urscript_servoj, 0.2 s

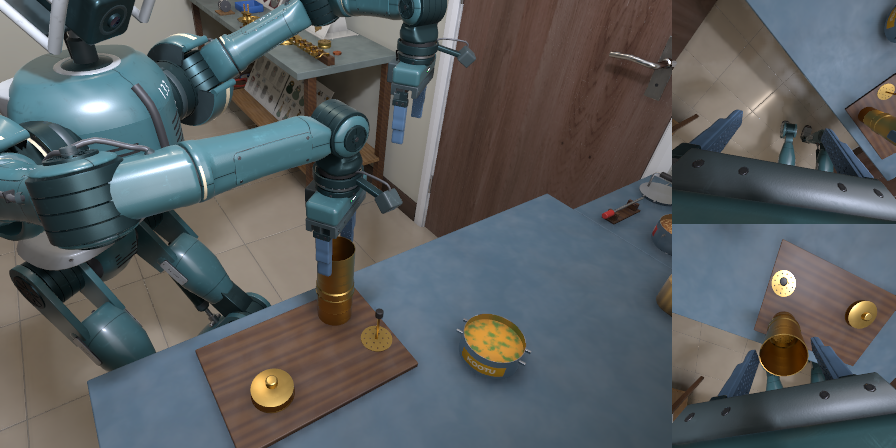R joints 110 14 -102 79 -70 88 -118, 496 -30 917, 0 0 -100, 0 -100 0, 73. L joints 126 41 -112 79 115 -98 34, 508 268 1005, 0 0 -100, 0 -100 0, 110. Torso joints 252. Base. Camera 710 -527 1397, -31 72 -62, 91 41 2
servoj([1.9253, 0.2482, -1.7741, 1.3726, -1.2151, 1.5328, -2.0546]) # right
rq_move(87) # right
servoj([2.1914, 0.7215, -1.9492, 1.3789, 2.0067, -1.7095, 0.5997]) # left
rq_move(0) # left
set_torso([0.252])
set_base([0.000, 0.000, 0.0000])

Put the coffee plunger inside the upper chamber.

servoj([1.9569, 0.2391, -1.7488, 1.3340, -1.1909, 1.5831, -2.0737]) # right
